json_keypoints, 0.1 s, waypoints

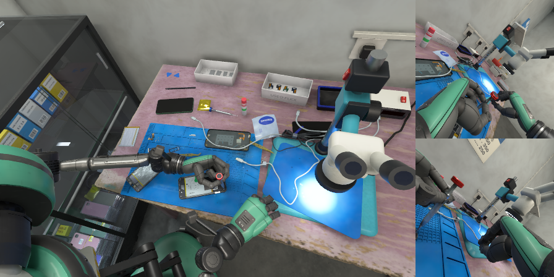R 494 46 50, 61 10 -79, 76 24 61, 0, tips 13 40 123, 21 48 125, 4 50 125, -12 51 122, -28 53 109. L 422 141 81, 20 -97 -14, -98 -21 1, 0, tips 19 -38 106, 19 -54 107, 7 -45 63, -10 -43 56, -22 -41 51. Camera 362 -77 694, 13 52 -84, 88 -45 -15
{"right": {"points": [421.6, 34.3, 144.4, 486.6, 43.8, 43.6, 501.8, 48.6, 55.7], "thumb": [13.1, 39.6, 123.1], "index": [21.0, 48.2, 124.9], "middle": [4.2, 49.6, 125.0], "ring": [-12.3, 51.0, 121.8], "little": [-27.8, 52.8, 109.2]}, "left": {"points": [397.7, 257.6, 98.6, 412.4, 139.3, 81.4, 432.0, 143.5, 81.2], "thumb": [19.0, -37.8, 105.5], "index": [19.3, -54.3, 107.1], "middle": [6.8, -45.3, 62.8], "ring": [-10.4, -43.0, 56.3], "little": [-21.8, -41.3, 51.1]}}

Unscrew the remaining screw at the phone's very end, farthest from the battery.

{"right": {"points": [421.8, 34.7, 144.4, 486.7, 44.2, 43.5, 502.0, 49.1, 55.8], "thumb": [14.8, 43.3, 122.6], "index": [21.3, 50.5, 125.0], "middle": [4.3, 49.6, 124.6], "ring": [-12.3, 50.9, 121.8], "little": [-27.7, 53.4, 109.2]}, "left": {"points": [384.4, 255.1, 95.4, 414.5, 139.7, 79.2, 433.3, 146.3, 79.1], "thumb": [20.2, -51.9, 97.5], "index": [22.8, -39.5, 96.5], "middle": [6.9, -43.9, 64.1], "ring": [-10.6, -42.6, 56.3], "little": [-21.2, -41.0, 51.7]}}
